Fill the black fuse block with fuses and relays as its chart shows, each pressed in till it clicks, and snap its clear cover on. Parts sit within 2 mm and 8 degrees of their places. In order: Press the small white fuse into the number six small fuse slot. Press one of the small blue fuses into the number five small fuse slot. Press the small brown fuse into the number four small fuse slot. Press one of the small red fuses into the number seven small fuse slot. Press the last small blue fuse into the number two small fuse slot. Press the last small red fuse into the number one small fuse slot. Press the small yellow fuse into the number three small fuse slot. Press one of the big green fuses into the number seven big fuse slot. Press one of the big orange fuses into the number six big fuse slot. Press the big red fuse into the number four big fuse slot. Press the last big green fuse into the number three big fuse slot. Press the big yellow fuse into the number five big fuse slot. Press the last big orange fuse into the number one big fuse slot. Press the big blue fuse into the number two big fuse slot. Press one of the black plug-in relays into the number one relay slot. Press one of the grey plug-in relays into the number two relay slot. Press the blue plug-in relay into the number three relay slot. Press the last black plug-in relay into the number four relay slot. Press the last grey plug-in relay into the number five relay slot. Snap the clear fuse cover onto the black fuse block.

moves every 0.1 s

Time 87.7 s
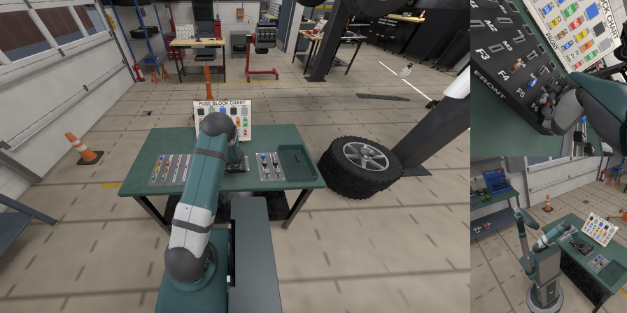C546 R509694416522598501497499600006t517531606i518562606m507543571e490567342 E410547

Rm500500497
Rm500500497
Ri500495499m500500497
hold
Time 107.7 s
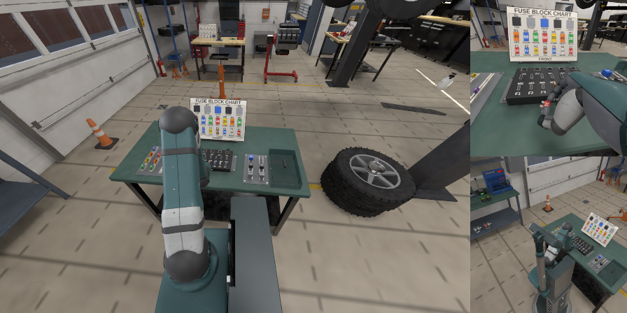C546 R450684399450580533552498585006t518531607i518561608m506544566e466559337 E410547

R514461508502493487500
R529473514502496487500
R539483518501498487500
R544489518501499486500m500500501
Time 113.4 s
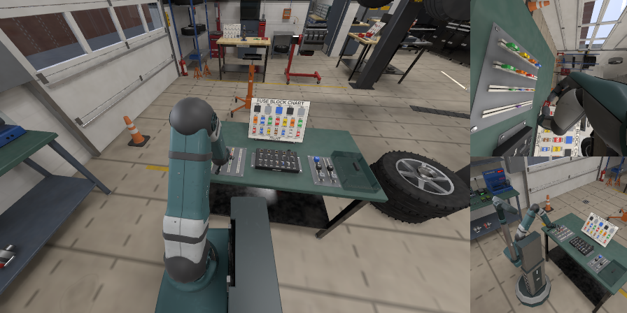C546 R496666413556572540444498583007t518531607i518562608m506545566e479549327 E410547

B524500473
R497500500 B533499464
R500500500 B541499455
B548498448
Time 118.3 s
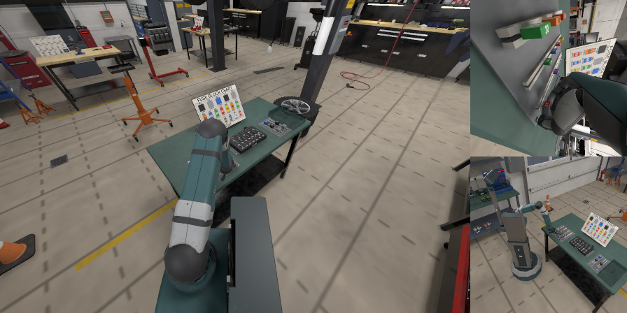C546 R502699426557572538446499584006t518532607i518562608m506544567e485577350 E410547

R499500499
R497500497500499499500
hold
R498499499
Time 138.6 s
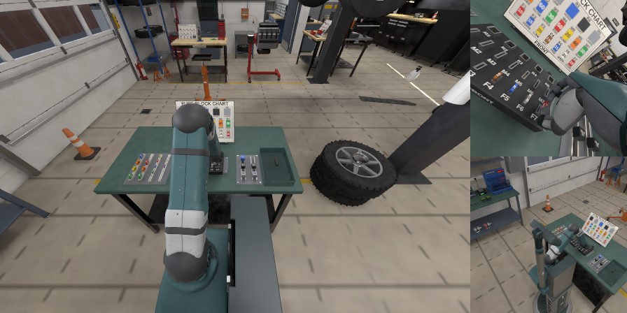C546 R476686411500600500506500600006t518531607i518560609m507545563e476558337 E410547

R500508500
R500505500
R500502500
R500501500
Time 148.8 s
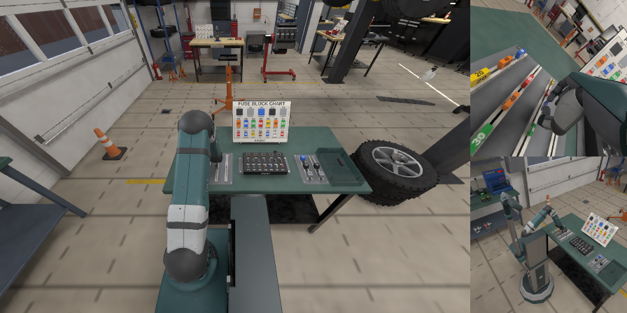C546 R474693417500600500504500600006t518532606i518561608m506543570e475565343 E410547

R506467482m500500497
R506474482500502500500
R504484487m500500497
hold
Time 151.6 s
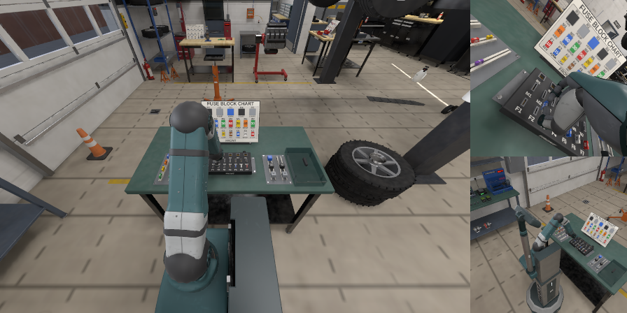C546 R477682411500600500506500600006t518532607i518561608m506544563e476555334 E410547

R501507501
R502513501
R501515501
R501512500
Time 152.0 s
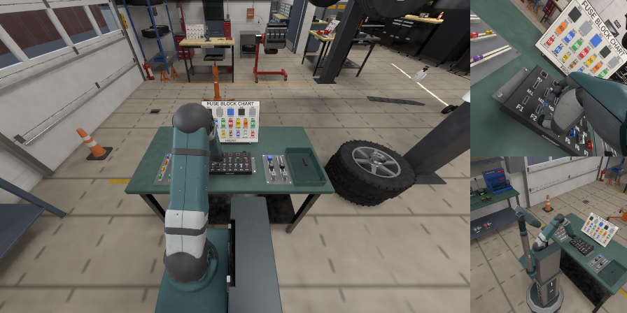C546 R477686411500600500506500600006t518532607i518561608m506544563e476558337 E410547

R500508500
R500505500
hold
hold
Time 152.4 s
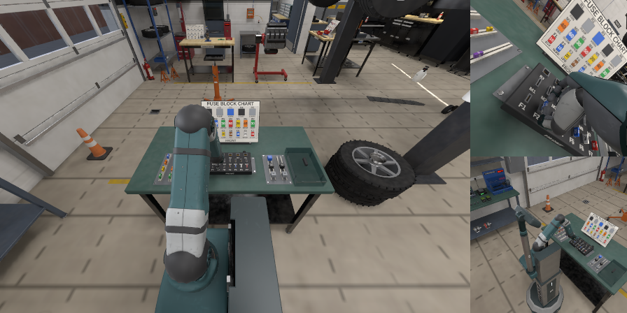C546 R477688411500600500506500600006t518532607i518561608m506544563e476559338 E410547

R500501500t500505497i502493497m500501500
R500502500t500508496i502491495
R500503499
R501503499i501490495
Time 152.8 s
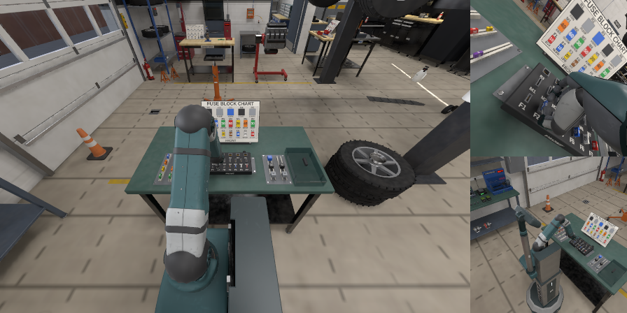C546 R477688411500600500506500600006t517532606i519561608m506545563e476559338 E410547

R501503499
R501504499
hold
hold
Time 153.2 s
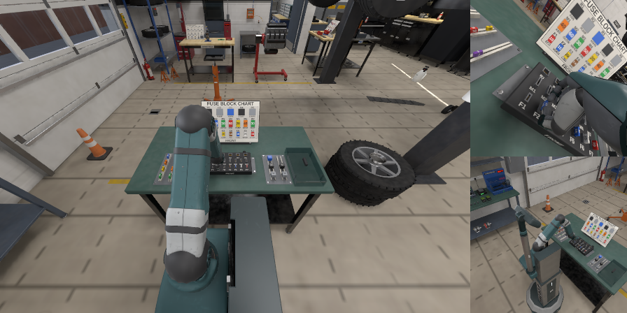C546 R477689411500600500506500600006t517532606i518561608m506545563e477560339 E410547

Rt501510495i502488495
R501504499500501500500t501514493i503485492
R501506499t501515492
R501508499
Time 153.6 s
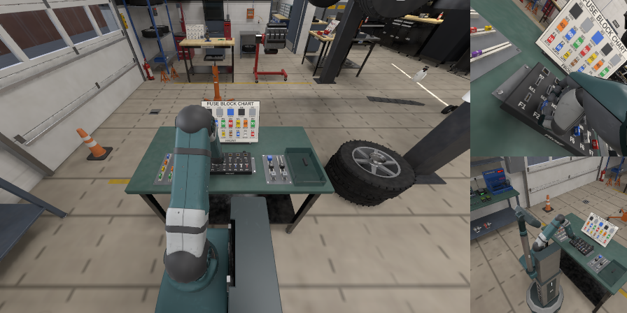C546 R478689411500600501507499600006t517532606i518561608m506545563e477560339 E410547

R500509499i503484492
R500511499
R500512498
R500513498
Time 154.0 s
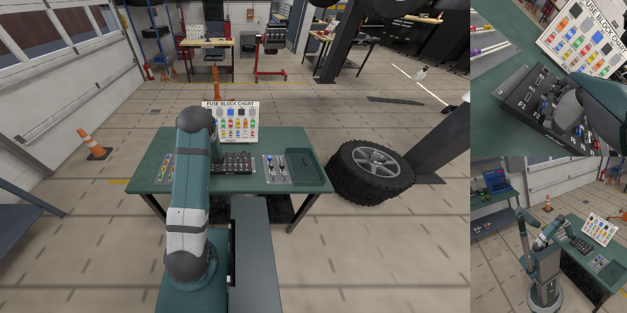C546 R478690412500600501507499600006t516532606i519561608m506545563e477561340 E410547

R499512497
hold
hold
hold
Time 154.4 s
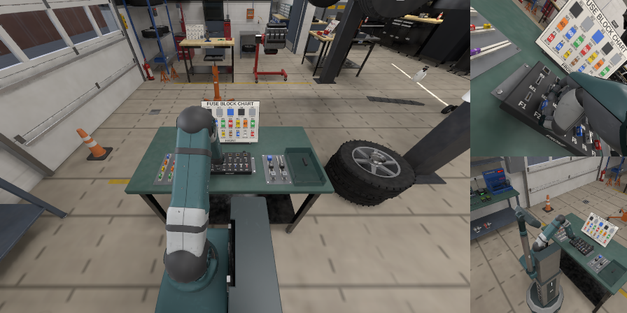C546 R477690412500600501507499600006t516532607i520561607m506545563e477561340 E410547

R499505497t501508496i500492497
R499501498t500500499i500500501
R500499499t500498500i500502501
R500497500t500495501i501504500
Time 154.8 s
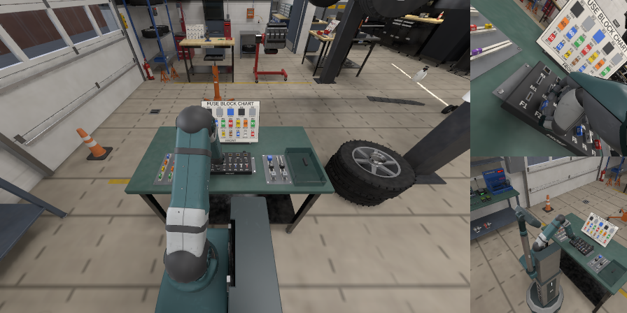C546 R478690411500600500507500600007t516531606i519561607m506545563e477561339 E410547

R499491504t500496500i500504500
R498484512500499500500i499503500m500499503
R495487527500498500500t501500499m500500506
R493494540500498500500t501500500m500500506
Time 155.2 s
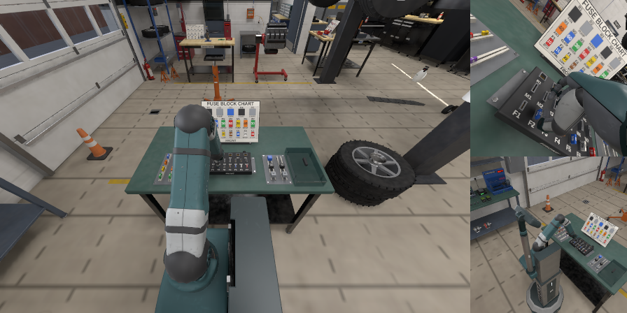C546 R476685417500600500505500600013t516527606i519565607m506544566e476560339 E410547

R493499540500498500500t501500500i499501500m500500506
R494499530m500499505
R496499515m500499504
hold
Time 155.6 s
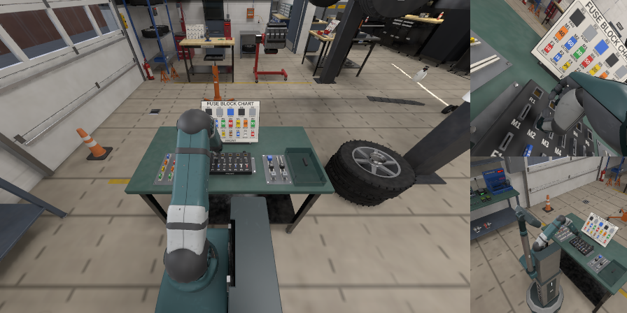C546 R474685429500600500504500600013t517527606i518566607m506544573e475565343 E410547

R500500501
hold
R500500500 B501500500
B507500500
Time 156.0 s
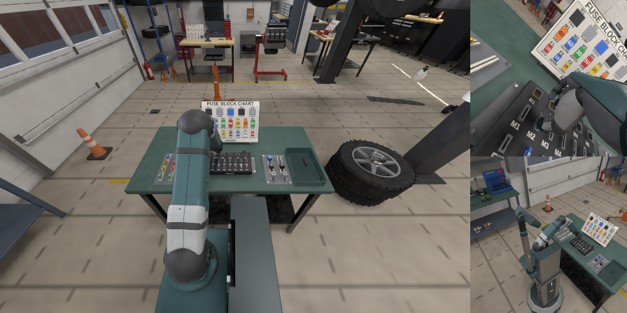C546 R474685430500600500504500600013t517527606i518566608m506544574e475566343 E410547

B519500500
B534500500
B546500501
B555500501
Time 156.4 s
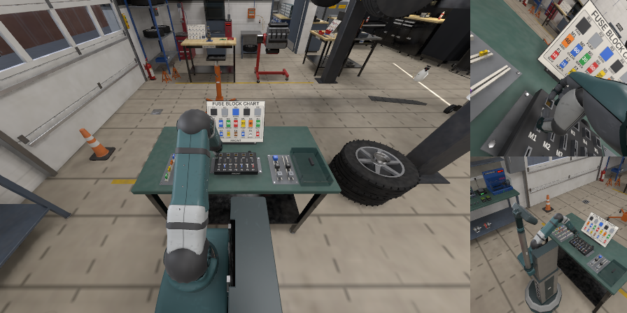C546 R474685430500600500504500600013t517527606i518566608m506544574e474566343 E410547

B560500501
B562500500
B561500500
B557500500
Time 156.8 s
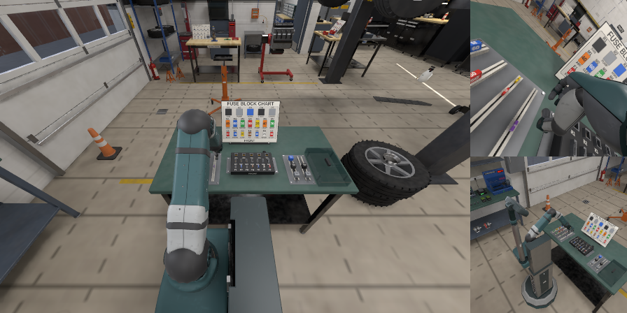C546 R474685430500600500504500600013t517527606i518566608m506544574e475566343 E410547

B549500501
B538500501
B525500500
B511500500
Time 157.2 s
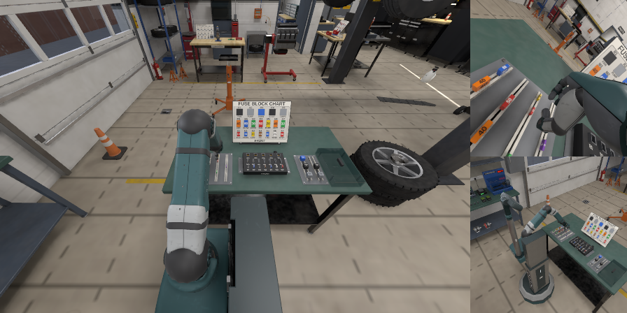C546 R475685430500600500504500600013t517527606i518566608m506544574e476566343 E410547

hold
hold
hold
hold
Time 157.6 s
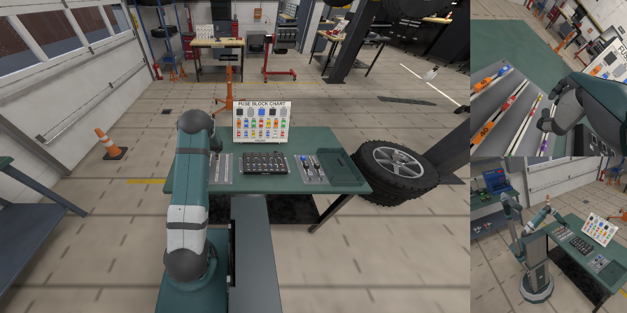C546 R474685430500600500504500600013t517527606i518566608m506544574e475566343 E410547

hold
hold
hold
hold
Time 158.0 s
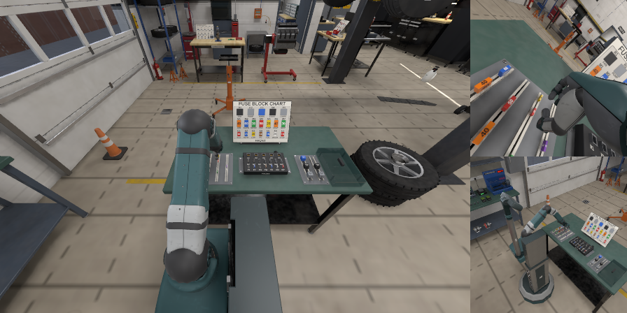C546 R474685430500600500504500600013t517527606i518566608m506544574e475566343 E410547

R501510500
R502520500
R501527501
R500526501
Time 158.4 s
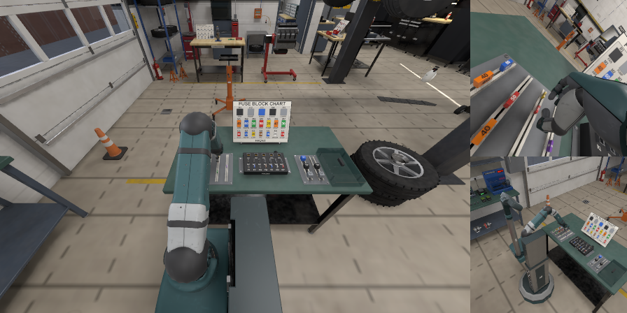C546 R475692430500600500504500600013t517527606i518566608m506544574e475570347 E410547

R500521499
R500515499
hold
R500502500
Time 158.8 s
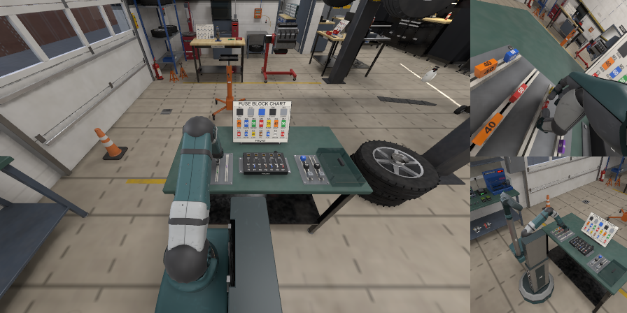C546 R475699430500600500504500600013t517527606i518566608m506544574e475575349 E410547

hold
hold
Rt501505500i500495500
hold
hold
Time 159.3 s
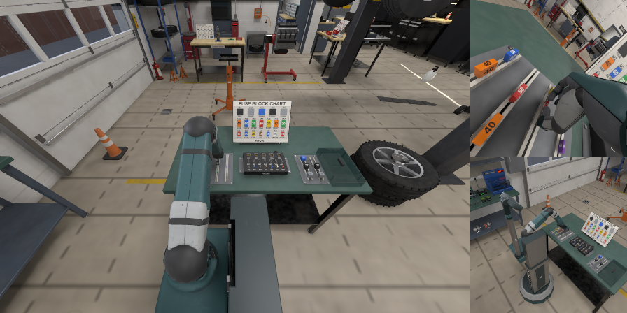C546 R475699430500600500504500600007t518531606i518562608m506544574e475575349 E410547

Ri500495500
Ri501495500
Rt500499499i500499499
Rt500502498i500498498m500500498
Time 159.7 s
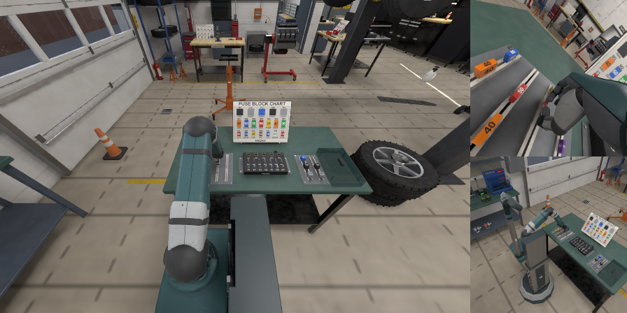C546 R475699430500600500504500600007t518531606i518560608m506544574e475575349 E410547

Rt500504498i500497498m500500497
R500495500t500503498m500500497
R500485500t501505498i501494498m500500497
R501476494m500500497
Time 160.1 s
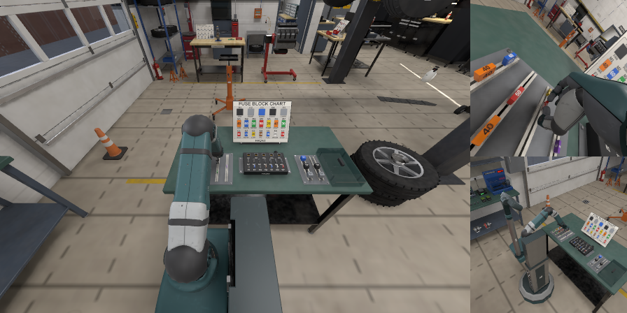C546 R475695429500600500504500600006t518532606i518561608m506544570e475573348 E410547

R502472483m500500497
R503473473500501500500
R504477465t500505498m500500497
R504483465499501500500
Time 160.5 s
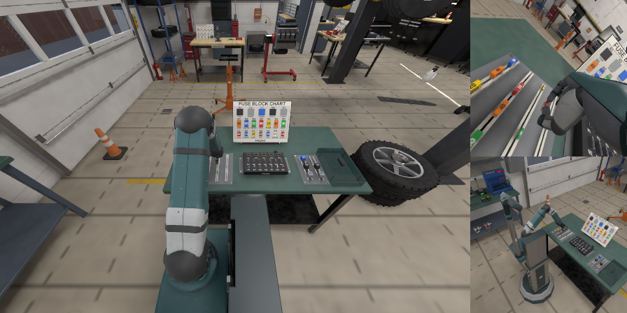C546 R476684417500600501505499600006t518532607i518561608m506544566e476561340 E410547

R503488471499501500500m500500497
R502492482
R501496492
Rm500501498
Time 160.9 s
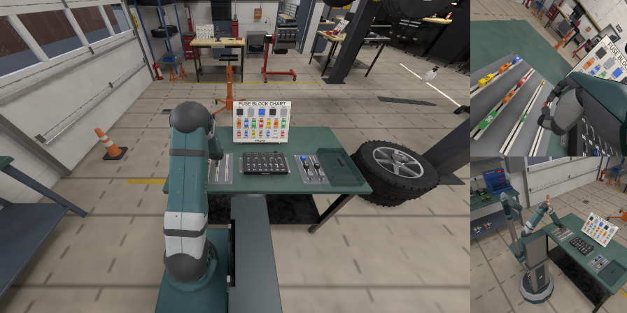C546 R477681411500600500506500600006t518532607i518561608m506544564e476555334 E410547

hold
hold
B496500500
B486500500
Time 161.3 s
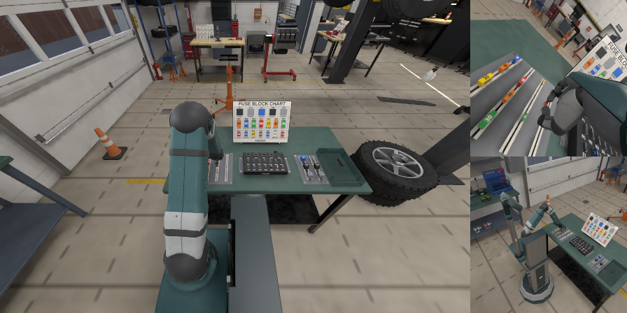C546 R477681411500600500506500600006t518532607i518561608m506545562e476555334 E410547

B472500500
B458500499
B448500499
B442500499
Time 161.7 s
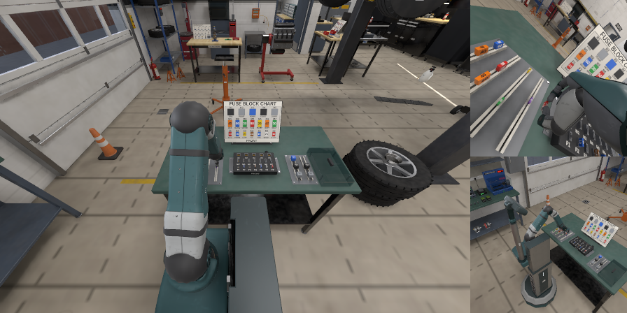C546 R477681411500600500506500600006t518532607i518561608m506545562e473555334 E410547

B440500500
B442500499
B449500499
B460500499
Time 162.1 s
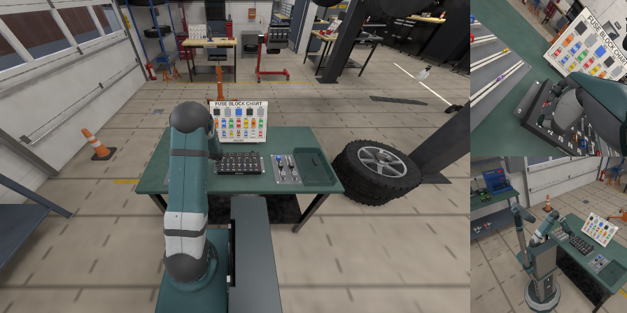C546 R476681411500600500506500600006t518532607i518561608m506545562e473555334 E410547

B474500500
B488500500
hold
hold
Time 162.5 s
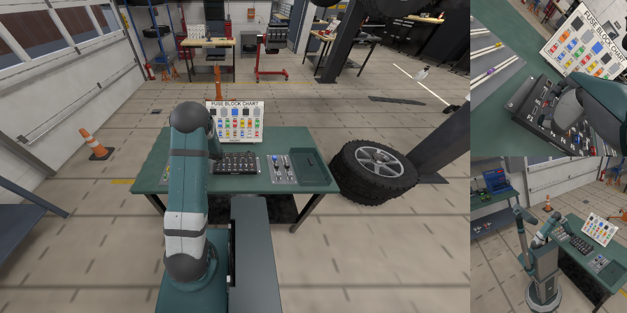C546 R476681411500600500506500600006t518532607i518561608m506545562e476555334 E410547

hold
hold
hold
hold
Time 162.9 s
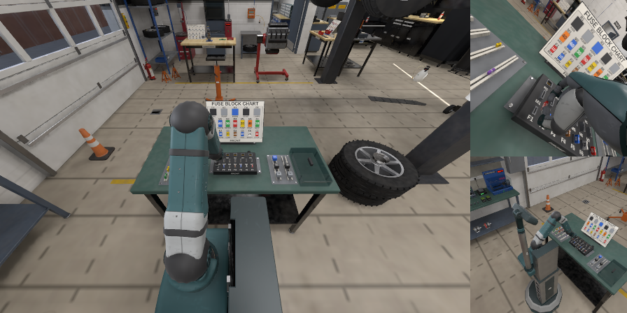C546 R477681411500600500506500600006t518532607i518561608m506545562e476555334 E410547

R499507500
R500513500
R500514501
R500512500
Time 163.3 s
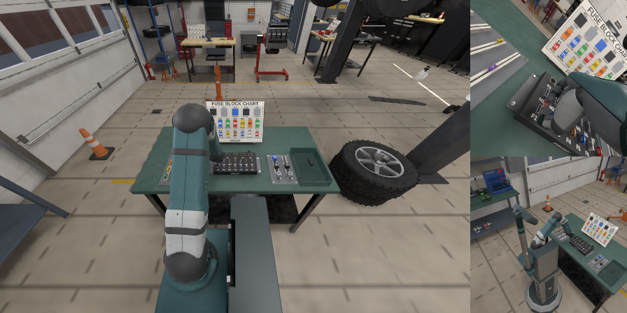C546 R476686411500600500506500600006t518532607i518561608m506545562e476558337 E410547

R500508500
R500505500
hold
hold
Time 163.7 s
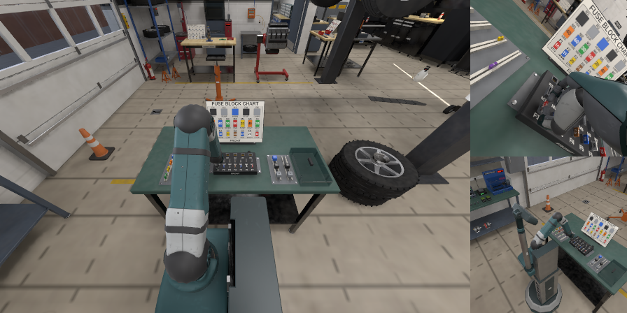C546 R476688411500600500506500600006t518532607i518561608m506545562e476559338 E410547

hold
R500501499t500507496i501492496m500500501
R500502499t501508496i502491495
Rt501509496i502490495
